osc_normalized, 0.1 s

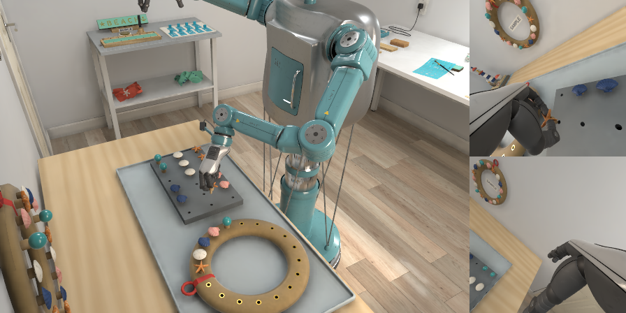R 490 -170 535, 0 0 -100, 100 0 0, 96, tips 15 -12 123, 21 106 124, 4 106 125. L 505 200 82, -2 0 -100, -76 -66 1, 5, tips 18 -32 107, 18 -59 108, 7 -45 63. Base. Camera 838 1033 820, -37 -73 -57, -89 45 0

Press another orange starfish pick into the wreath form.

[0.000, 0.000, 0.000, 0.000, 0.000, 0.000, -1.00, 0.000, 0.000, 0.000, 0.000, 0.000, 0.000, 0.000, 0.000, 0.000, -0.031, 0.138, 0.003, -0.001, 0.021, -0.012, 1.00, 0.000, 0.000, 0.000, 0.000, 0.000, 0.000, 0.000, 0.000, 0.000, 0.000, 0.000, 0.000]
